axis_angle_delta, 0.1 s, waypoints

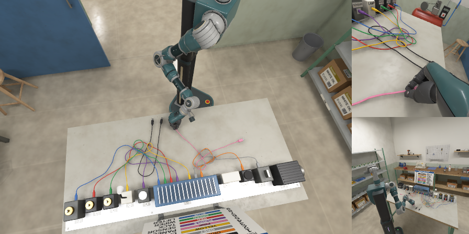R 85 -478 17, 20 -25 -95, -78 -63 0, 0, tips 14 42 125, 17 54 126, 6 45 63, -10 43 56, -22 42 51. Base. Camera 277 -820 1142, -19 34 -92, 86 51 1

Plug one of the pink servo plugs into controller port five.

position: 0.9 0.1 0.0; rotation: 0.01 0.03 -1.00 10.3; thumb: 0.2 1.1 -0.4; index: 0.1 -1.2 -0.5; middle: 0.0 0.0 0.0; ring: 0.0 0.0 0.1; little: 0.0 0.0 0.0
base: 0.0 0.0 0.0
